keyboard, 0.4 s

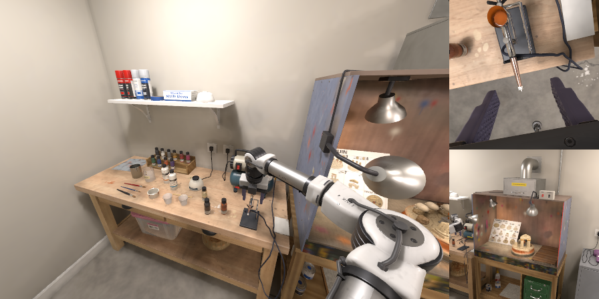R 125 462 527, 5 99 15, 95 0 -32, 64. Base. Head 0 23. Camera 1454, 0 39 92, 100 0 0

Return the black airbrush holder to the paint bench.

> a9 r4 s24
